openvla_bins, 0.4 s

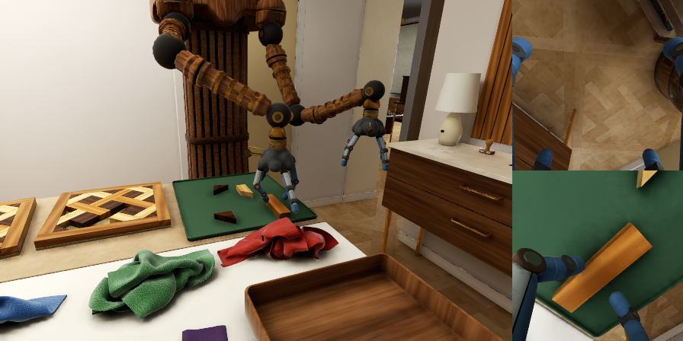R 69 91 1023, -1 95 32, 94 -10 33, 51, tips 0 -35 179, 146 0 157, 0 36 179, -146 0 157. L 462 -48 1243, -1 95 32, -90 13 -41, 195, tips 0 110 179, 110 0 179, 0 -110 179, -110 0 179. Base. Camera 466, 1 -95 -32

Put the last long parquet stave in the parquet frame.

128 133 130 128 128 128 56 128 129 128 128 128 129 128 126 127 128 128 128 128 128 128 128 128 128 255 128 128 128 128 128 128 128 128 128 128 128 128 128 128 128
